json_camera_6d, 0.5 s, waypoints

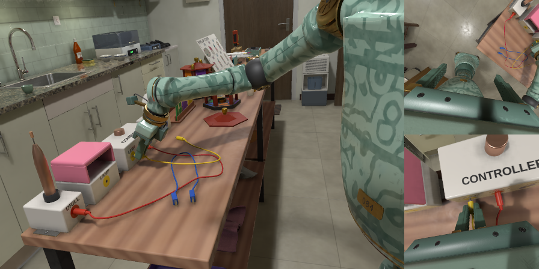R -179 55 881, -39 79 47, 26 -39 88, 11. L -23 -168 334, 9 92 38, -14 -36 92, 110. Base. Camera 406, -9 -92 -37
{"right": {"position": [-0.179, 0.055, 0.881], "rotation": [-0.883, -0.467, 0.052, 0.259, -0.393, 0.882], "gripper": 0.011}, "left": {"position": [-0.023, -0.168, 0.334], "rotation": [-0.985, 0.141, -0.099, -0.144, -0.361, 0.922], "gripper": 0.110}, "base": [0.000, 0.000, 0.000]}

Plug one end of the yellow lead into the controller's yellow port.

{"right": {"position": [-0.192, 0.054, 0.885], "rotation": [-0.875, -0.481, 0.046, 0.259, -0.387, 0.885], "gripper": 0.000}, "left": {"position": [-0.024, -0.167, 0.335], "rotation": [-0.985, 0.141, -0.098, -0.144, -0.360, 0.922], "gripper": 0.110}, "base": [0.000, 0.000, 0.000]}
